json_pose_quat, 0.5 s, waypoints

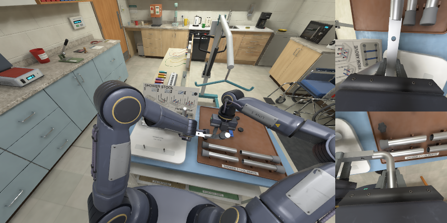R 425 -187 203, -24 2 -97, -10 -99 0, 24. L 473 -36 141, 52 -6 -85, -85 7 -52, 24. Base. Camera 53 13 727, 69 12 -71, 18 -98 0
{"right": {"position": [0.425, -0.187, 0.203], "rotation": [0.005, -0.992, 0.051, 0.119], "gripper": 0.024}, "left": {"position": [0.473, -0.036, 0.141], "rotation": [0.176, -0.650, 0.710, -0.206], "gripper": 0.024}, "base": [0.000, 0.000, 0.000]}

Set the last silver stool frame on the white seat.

{"right": {"rotation": [0.005, -0.992, 0.050, 0.120], "gripper": 0.045}, "left": {"rotation": [0.176, -0.649, 0.711, -0.205], "gripper": 0.000}}
